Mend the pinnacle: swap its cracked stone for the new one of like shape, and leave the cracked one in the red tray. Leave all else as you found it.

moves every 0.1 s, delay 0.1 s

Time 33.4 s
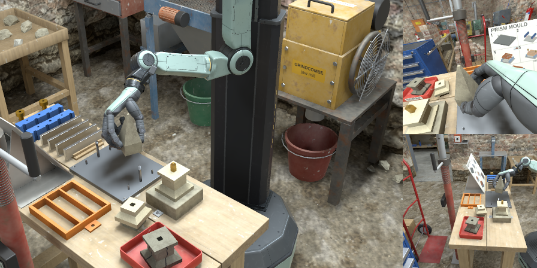C534 R443716572533573439412500453047t519523649i531589650m508589650r486550569e524694665

R538479468499488500500
R539481467499488500500
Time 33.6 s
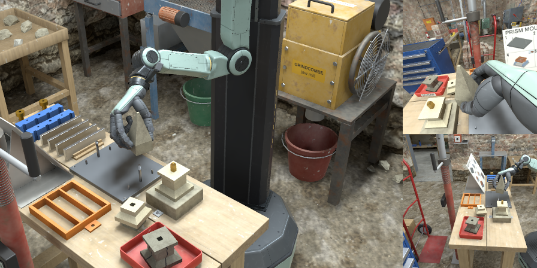C534 R451712566538572443417500445047t519523649i531589650m508589650r486551568e522695665

R538482467499488499500
R538484467499488499500
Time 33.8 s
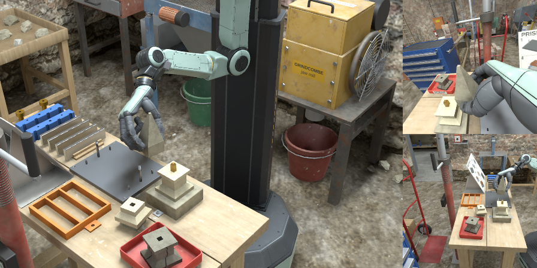C534 R460708558543572446422500437047t519523649i531589650m508589650r486551567e521695664

R536487469499488500500
R525499478499489500500
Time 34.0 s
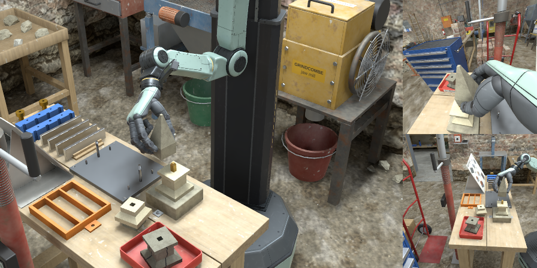C534 R469705551548572450428500431047t519523649i531589650m508589650r486551567e518695662

R513511488499491499500
R504510495
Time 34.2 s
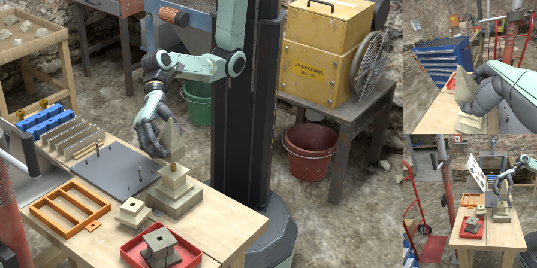C534 R474706548552572454434500425047t519523649i531589650m508589650r486551567e516694660

Rt506539488m499480494r500501500
R499499501500500500500
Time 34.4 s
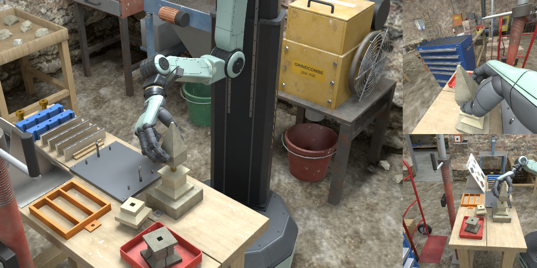C534 R474708547553572455435500424047t519523649i531589650m508589650r486551567e516694659

R500499501
hold
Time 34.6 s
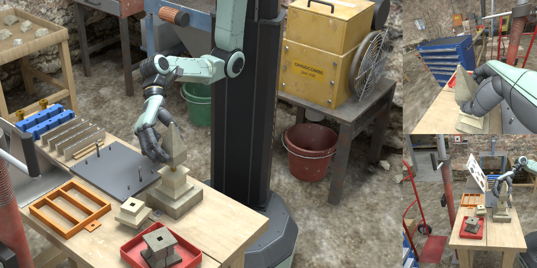C534 R474708547553572455436500424047t520522649i531589650m508589650r486552567e516694659

R500501501500500499500
R500504502
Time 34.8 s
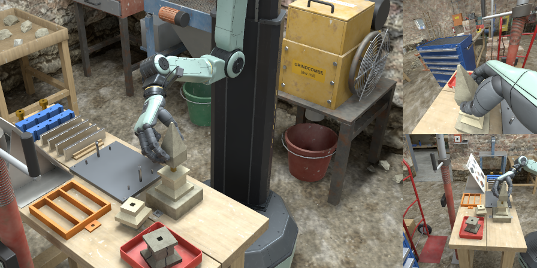C534 R474708547553572455436500424047t520522649i531589650m508589650r486552567e516694659

R500505502500501499500
R500504501
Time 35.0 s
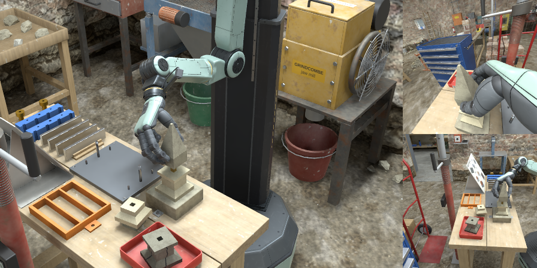C534 R474710547554571455435501424047t520522649i531589650m508589650r486552567e516694659

R500504500
R500504500
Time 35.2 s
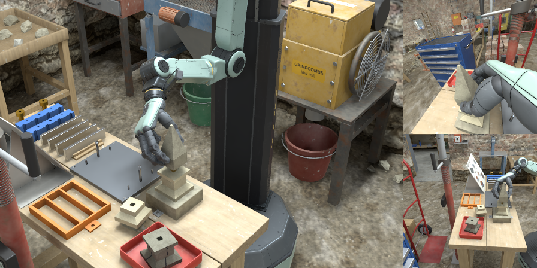C534 R474711547554571455435501424047t520522649i531589650m508589650r486552567e516694660

R500504501
R500504501
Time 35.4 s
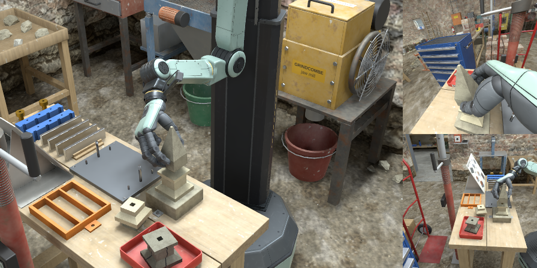C534 R474712547554571455435501424047t520522649i531589650m508589650r486552567e517694660

R499505500
R500505501
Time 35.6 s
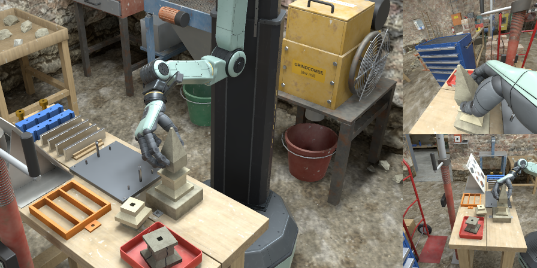C534 R474713547554571455435501424047t520523649i531589650m508589650r486552567e517694660

R500505501
R500504501
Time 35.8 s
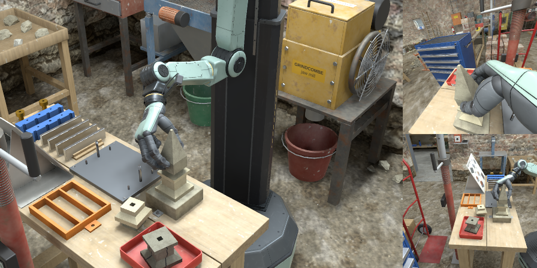C534 R474714547554571455435501424047t520523649i531589650m508589650r486552567e517694660

R500504501
R500505501
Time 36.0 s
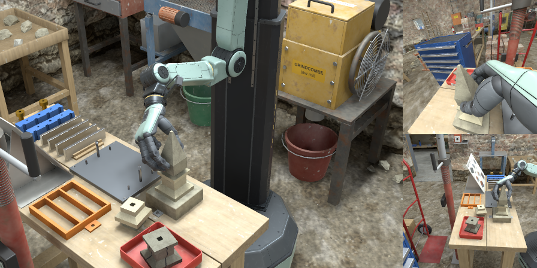C534 R474716547554571455435501424047t520523649i531589650m508589650r486552567e517695661

R501505500
R501505500
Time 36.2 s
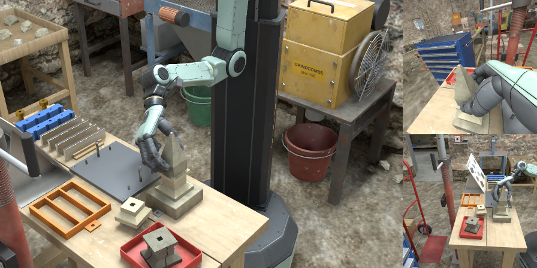C534 R474717547554571455435501424047t520523649i531589650m508589650r486552567e517695661

R500503501
R500502501
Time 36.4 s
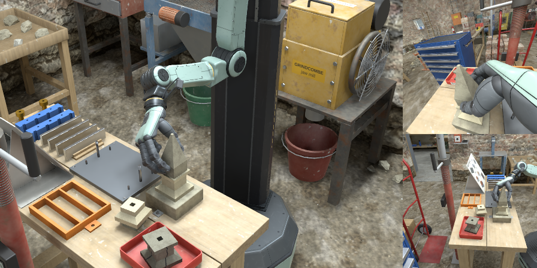C534 R474718547554571455435501424047t520522649i531589650m508589650r486552567e517695661

R500502501500500499500
hold
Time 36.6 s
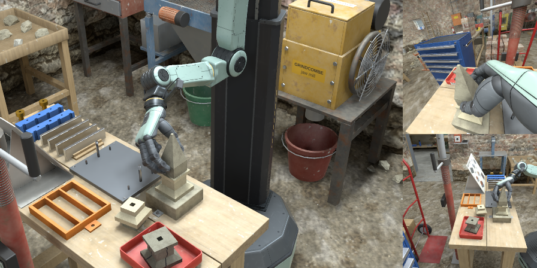C534 R474718547554571454435501424047t520522649i531589650m508589650r486552567e517694661

hold
R501502500t502521496i498489498m500490498
R501501500t499500500i500499500m500499500
Rt500499500i500501500m500501500
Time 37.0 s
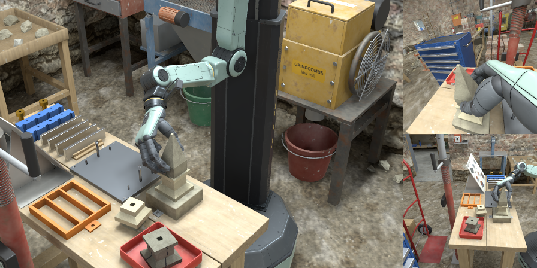C534 R474718547554571454435501424048t520522649i531589650m508589650r486552567e518695661

hold
Rt501500500i500501500m500501500
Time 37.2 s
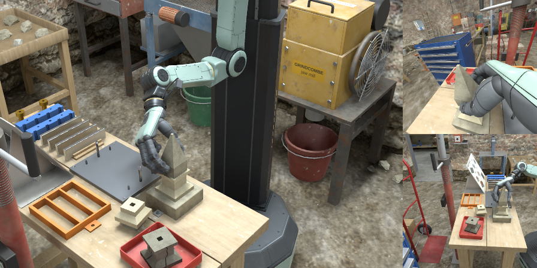C534 R474718547554571454435501424052t520520649i531591650m508591650r486552567e517695661

Ri500501500
R500500500t500496500i500504500m500504500r500500501
Rt499492500i499508500m500508500r500498505
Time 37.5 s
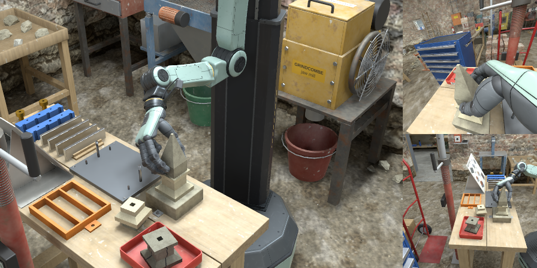C534 R474718547554571455435501424053t521520649i532592650m508592650r486552567e517695661

Ri499509500m500510500r500499506
Rt499496500i499505500m500505500r500499506
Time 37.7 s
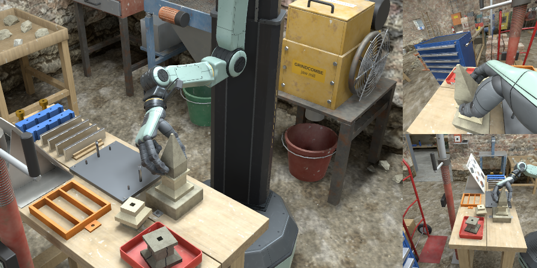C534 R474718547554571455435501424062t520515649i531597650m508597650r486551570e517695661

R498495502t500500499i500500499m500500499r500499506
R493486506t500498500i500501500m500501500r500499505
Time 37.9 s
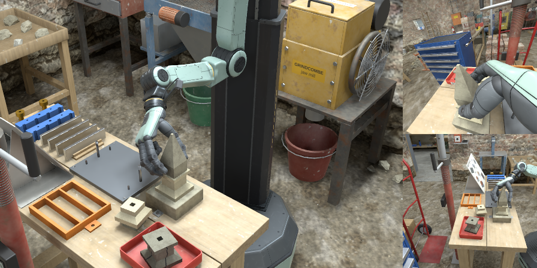C534 R474718547554571455435501424068t519513649i530600650m508601650r486551574e517695661

R487475511t500494500i500505500m500506500r500498505
R481466515t500490500i500510500m500510500
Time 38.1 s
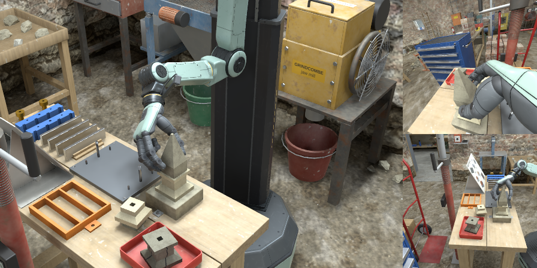C534 R472714549554571454435501424069t519512649i531600650m508600650r486550577e517695661

R478461517t500489500i500511500m500511500
R478460518t500491500i500509500m500508500
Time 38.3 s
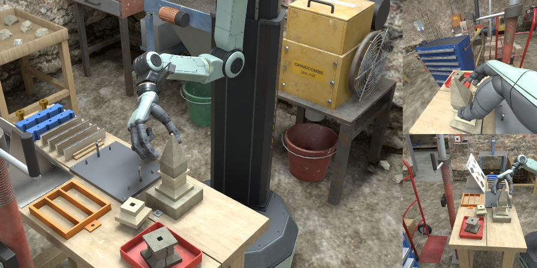C534 R468706553554570454435501424081t519506649i531606650m508607650r486548579e515694659

R478459518
R478460518
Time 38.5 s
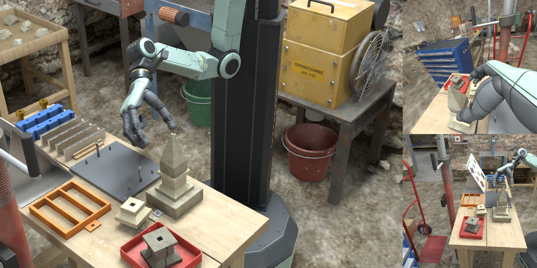C534 R463697557554570454435501424093t519500649i531612650m508612650r486548579e512694657

R481465515
R485473512
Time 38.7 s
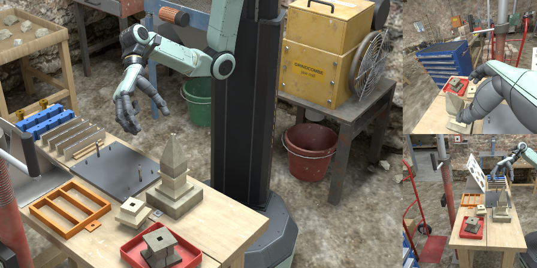C534 R458688561554571454435501424095t519499649i531613650m508613650r486548579e507693655

R491483507
R496492503
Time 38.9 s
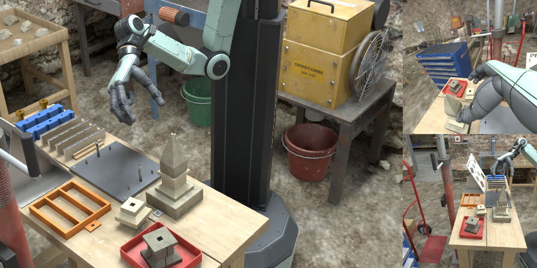C534 R455683563554571454435501424095t519499649i531613650m508613650r486548579e503693653

hold
hold
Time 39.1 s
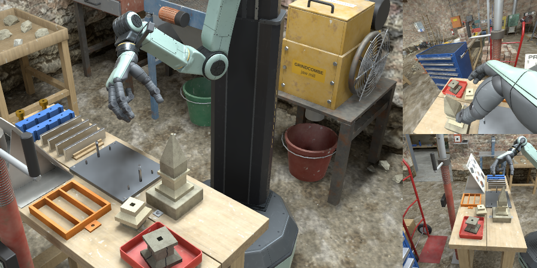C534 R455682564554571455435501424095t519499649i531613650m508613650r486548579e502692652

hold
hold
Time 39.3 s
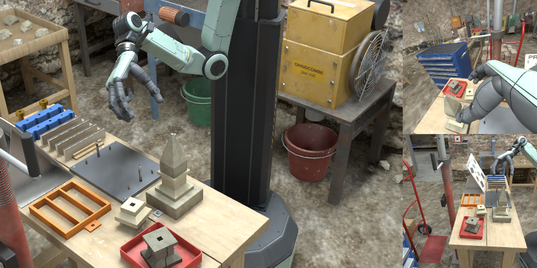C534 R455682563554571455435501424095t519499649i531613650m508613650r486548579e501692652

hold
hold
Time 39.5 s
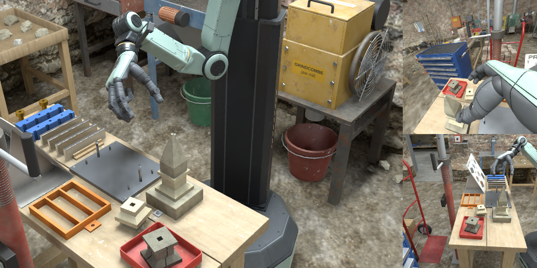C534 R455682563554571455435501424095t519499649i531613650m508613650r486548579e501692652

hold
hold
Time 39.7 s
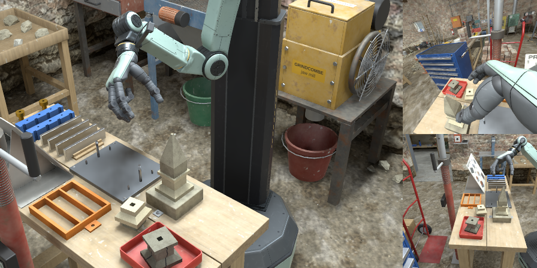C534 R455682563554571455435501424095t519499649i531613650m508613650r486548579e501692652

hold
hold
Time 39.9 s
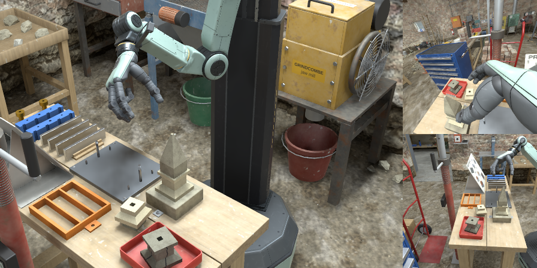C534 R455682563554571455435501424095t519499649i531613650m508613650r486548579e501692652

done
